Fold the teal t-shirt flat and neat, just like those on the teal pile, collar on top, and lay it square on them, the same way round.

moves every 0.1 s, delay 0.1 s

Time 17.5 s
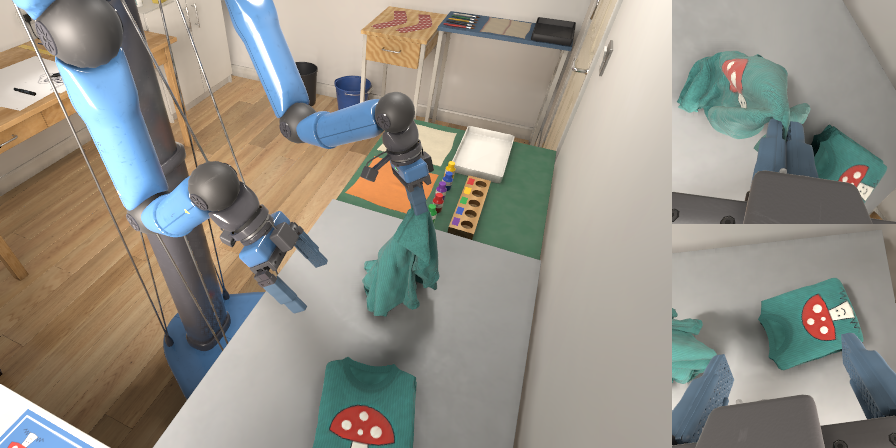C543 R493645370561577480469500405094e407649422 L549654431532594486521478405005e480636489

L499479505501516493500
L498480505502516493500
L499481505504515492500
L499481505506513491500
L498481505508513491500
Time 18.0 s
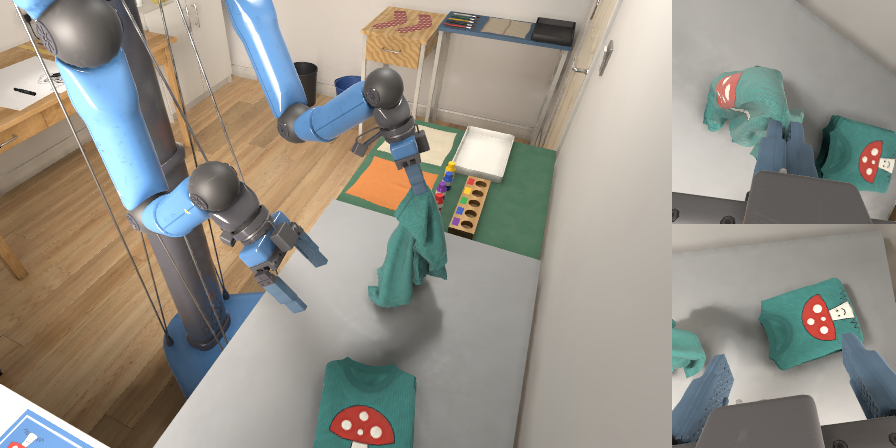C543 R493645370561577480469500405094e407649422 L548643434541589479488482402005e478638492

L499481506508513491500
L499480506508512491500
L499481506509512491500
L499481505508513491500
L499481505508513491500
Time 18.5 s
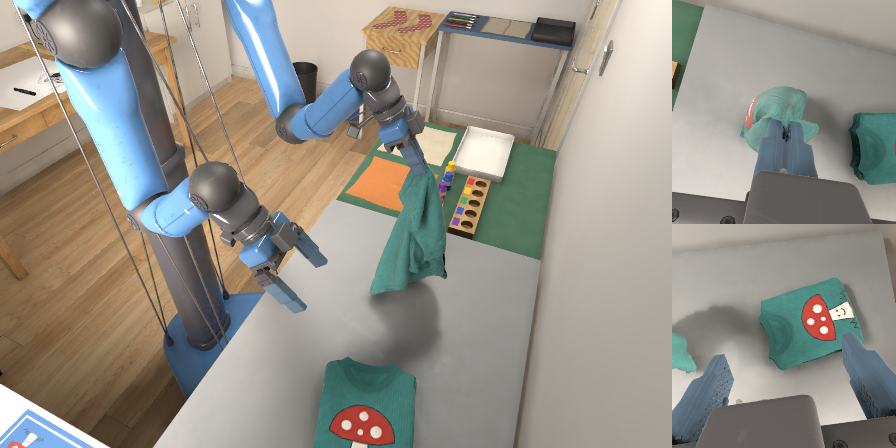C543 R493645370561577480469500405094e407649422 L548633437551584482463502407005e477637491

L498482505508513490500
L498482505508513490500
L499482505508512491500
L499482504508512491500
L498482504508513491500
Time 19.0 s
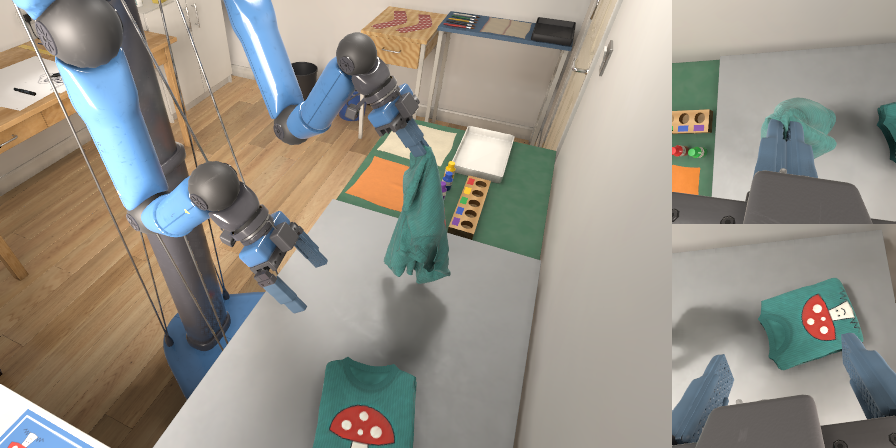C543 R493645370561577480469500405094e407649422 L547623440561577480444524421004e476638491

L498483504509513490500
L498483504508513490500
L498483504508513491500
L498483504508513491500
L498483503508512491500
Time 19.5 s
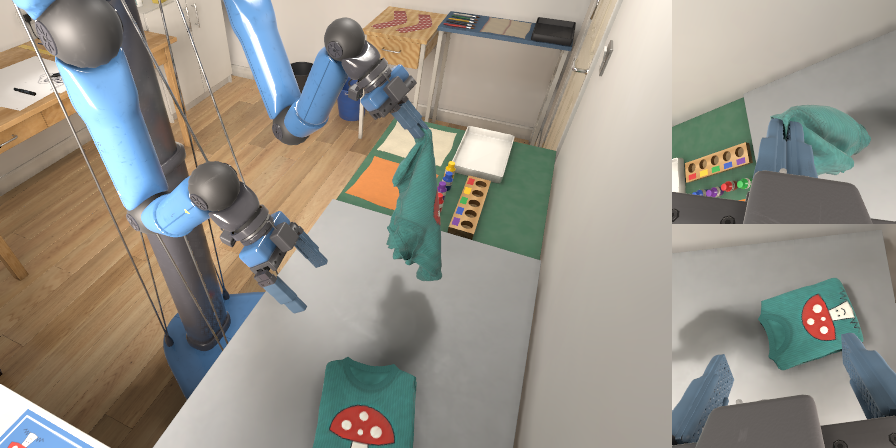C543 R493645370561577480469500405094e407649422 L546613442568569475432546443004e475638491

L498484503508512491500
L498485503508513490500
L498485503508513490500
L498485503508513491500
L497485502508513491500
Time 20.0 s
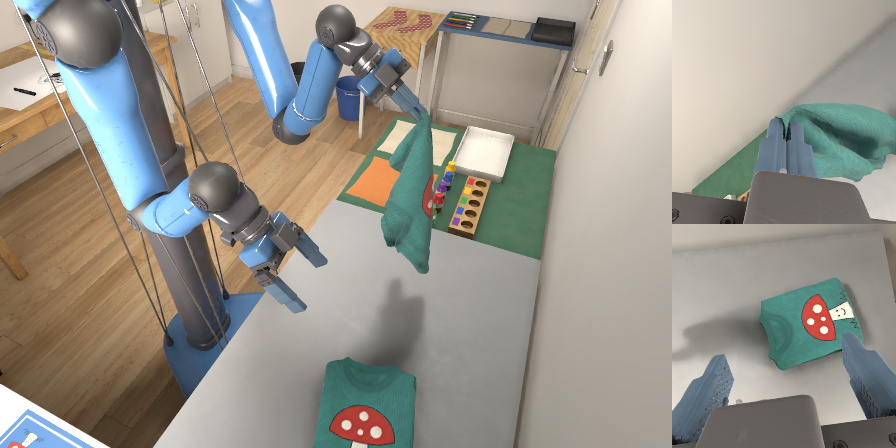C543 R493645370561577480469500405094e407649422 L545604444573560468432566469004e475639492

L497485501508513491500
L497486502508513490500
L497487502508513490500
L497487501508512491500
L497488501508512491500
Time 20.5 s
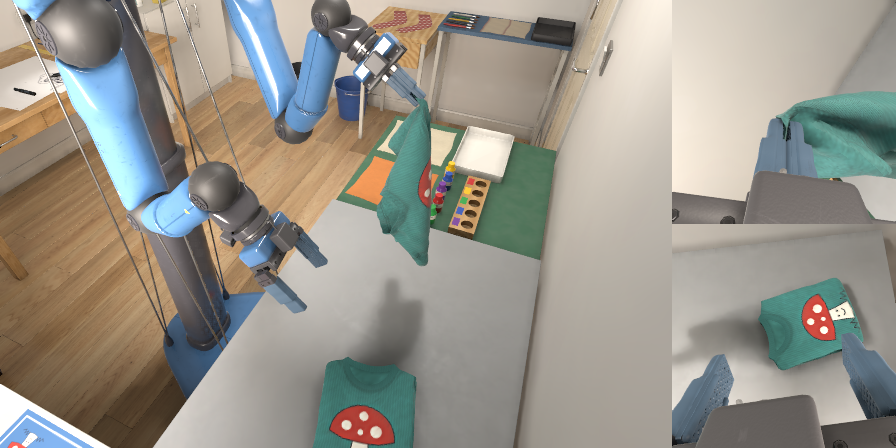C543 R493645370561577480469500405094e407649422 L543597444574553459441580497004e476638493

L497490501506510493500
L498493501504507495500
L499496500502504497500
hold
hold
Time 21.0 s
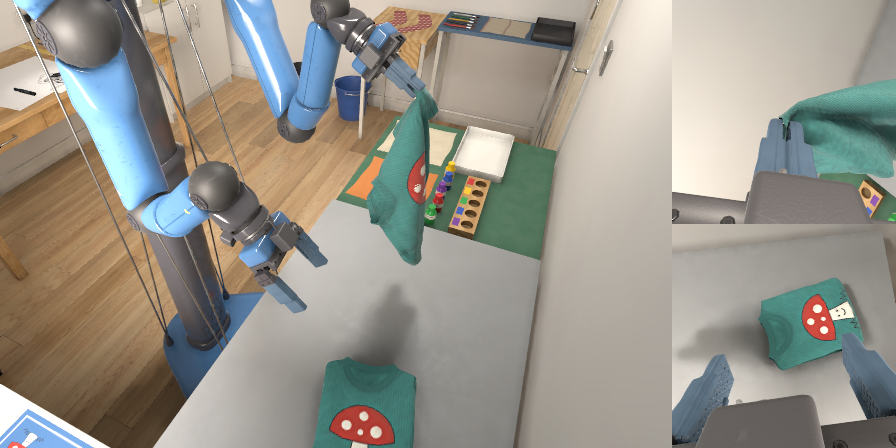C543 R493645370561577480469500405094e407649422 L542593445573550453449585512004e478638493

hold
hold
hold
hold
hold
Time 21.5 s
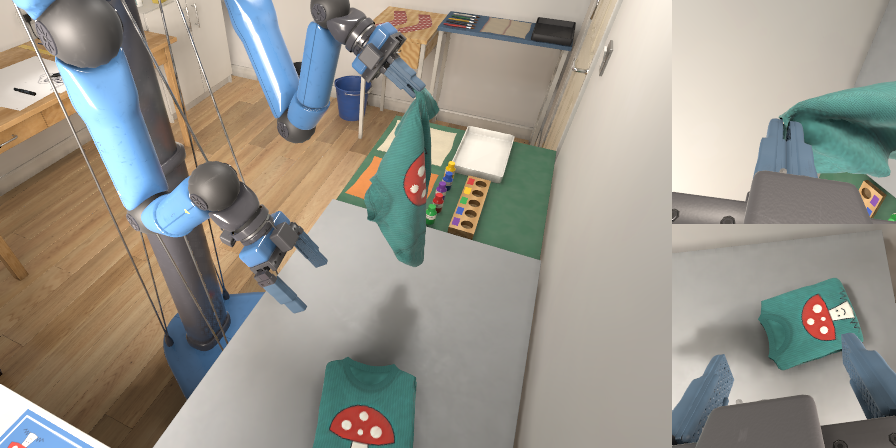C543 R493645370561577480469500405094e407649422 L542593445573550453449585512004e478638493

hold
hold
hold
hold
hold
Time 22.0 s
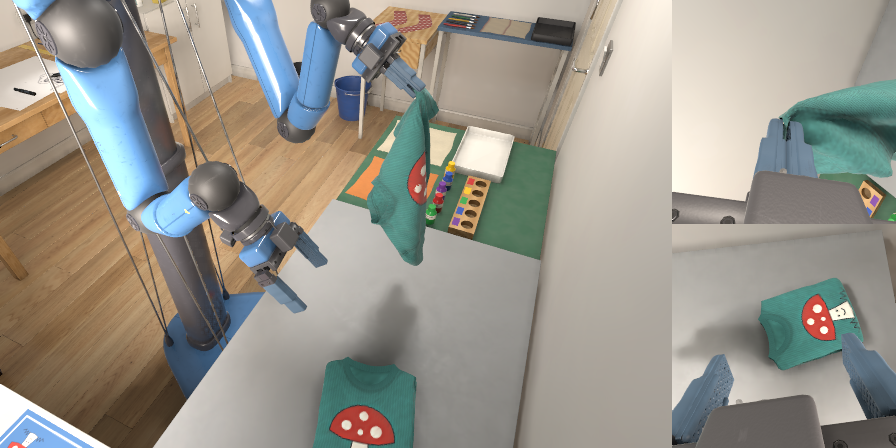C543 R493645370561577480469500405094e407649422 L542593445573550453449585512004e478638493

hold
hold
R501505506500497498500
R504511514500494495495
R506516523500491491500
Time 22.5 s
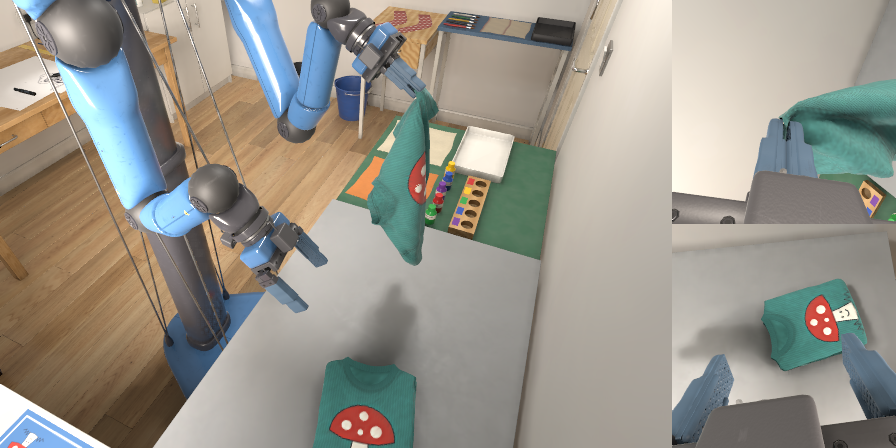C543 R493647372564575482472501404094e406649423 L542593445573550453449585512004e478638493

R507520529501488489492
R508522531501487488500
R508522531500487488496
R508523531500487488500
R508523531501487488496
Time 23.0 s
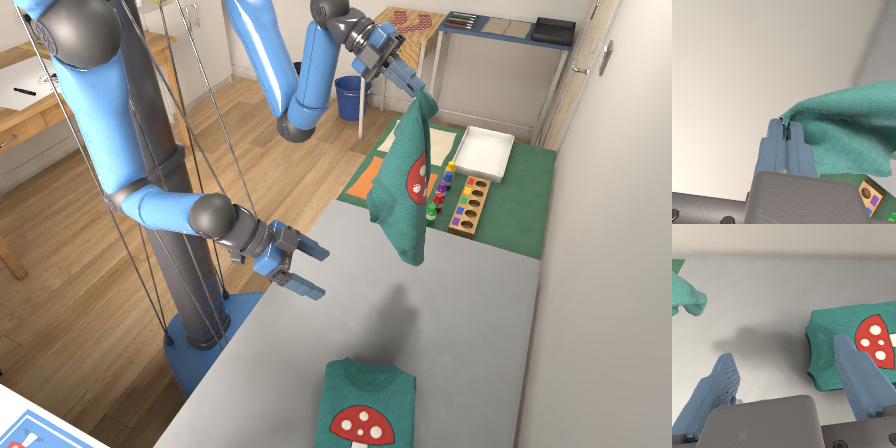C543 R497659388580560500496505400082e392647434 L542593445573550453449585512004e478638493

R507523531501487489500
R507522531501487489497
R507522531501486488500
R506522532500486488497
R506522532500487488500
